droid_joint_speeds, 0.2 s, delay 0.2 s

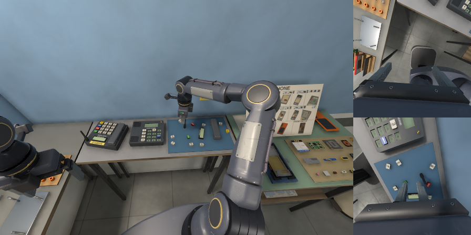R joints 27 44 41 80 -50 74 -35, 545 -258 120, 0 0 -100, 86 -51 0, 25. L joints -31 -10 -13 112 -21 85 21, 300 231 289, 0 0 -100, 0 -100 0, 110. Torso joints 539. Base. Camera 48 -29 704, 65 -25 -72, -35 -93 0

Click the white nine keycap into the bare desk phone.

[0.33, 0.09, -0.09, -0.37, 0.00, 0.03, -0.25, 0.77, 0.00, 0.00, 0.00, 0.00, 0.00, 0.00, 0.00, 0.00, 0.000, 0.000, 0.000, 0.00]
